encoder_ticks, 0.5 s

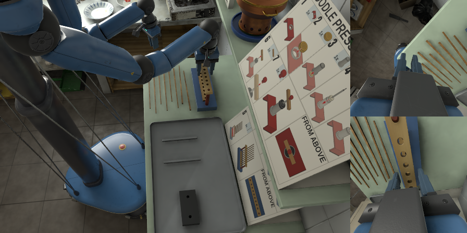R joints -27 34 63 0 -97 -55, 574 31 130, 0 0 -100, 99 -14 0, 46. L joints 12 -8 116 -1 -103 11, 391 287 108, 8 4 -100, 39 -92 0, 16. Torso joints 831. Base. Camera 278 -732 978, 11 55 -83, 97 -23 -2
1745,2434,2760,2046,949,1418,46,2187,1957,3362,2036,881,2168,16,831,0,0,2048

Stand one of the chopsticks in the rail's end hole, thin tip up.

1758,2400,2869,2061,893,1422,86,2148,1971,3343,2045,870,2261,16,831,0,0,2048
